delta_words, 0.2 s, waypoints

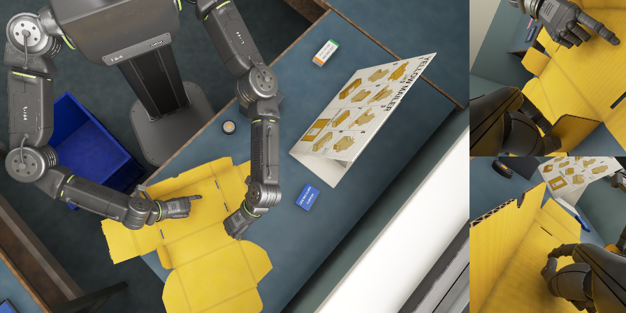R -158 1045 119, 10 99 4, 97 -11 23, 0, tips 27 66 79, 25 96 100, 4 34 53, -9 31 49, -19 31 45. L 12 984 40, 12 96 -27, 89 2 46, 0, tips 13 -31 104, 14 -40 105, 5 -37 60, -8 -34 53, -18 -33 48. Base. Camera 1045, 1 96 26, 100 -1 0

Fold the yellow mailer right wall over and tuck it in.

R left 1 down 7 tipnear 1 tipleft 2t500500500i499491504m500500500r500500500l500500500 L left 3 up 6 away 9 tipnear 1 tipright 1t503475488i506524486m500500498r500500499l501500498 B500500500
